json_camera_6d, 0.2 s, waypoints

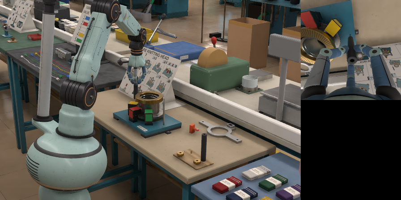R -74 -92 2384, -3 93 37, 8 -37 93, 14, tips 0 -14 145, 15 8 145, -12 7 145. Base. Camera 937, 0 -94 -35
{"arm": {"position": [-0.074, -0.092, 2.384], "rotation": [-0.996, -0.060, 0.066, 0.083, -0.370, 0.925], "gripper": 0.014, "thumb": [0.000, -0.014, 0.145], "index": [0.015, 0.008, 0.145], "middle": [-0.012, 0.007, 0.145]}, "base": [0.000, 0.000, 0.000]}

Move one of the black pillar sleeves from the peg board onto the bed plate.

{"arm": {"position": [-0.073, -0.061, 2.396], "rotation": [-0.996, -0.059, 0.066, 0.084, -0.373, 0.924], "gripper": 0.020, "thumb": [0.001, 0.011, 0.129], "index": [-0.021, -0.012, 0.115], "middle": [0.019, -0.008, 0.121]}, "base": [0.000, 0.000, 0.000]}
